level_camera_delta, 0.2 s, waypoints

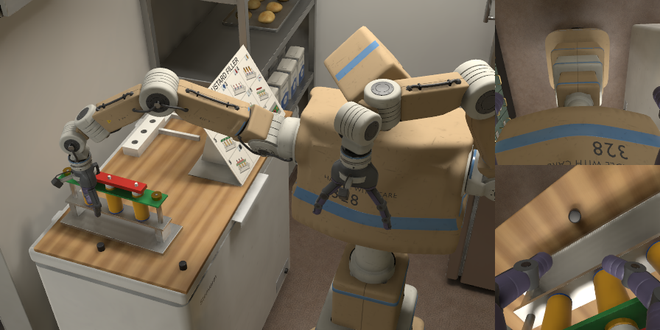R -488 1213 1359, 1 100 1, -52 0 85, 43, tips 0 -30 146, 0 29 147. L 169 955 1008, 0 100 0, -93 0 36, 126, tips 0 75 146, 0 -74 147. Base. Camera 1390, -3 63 78, 100 5 0

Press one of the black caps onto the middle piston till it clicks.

R495555493499489501499t500501500i500500500 L500500500500500500500 B500500500
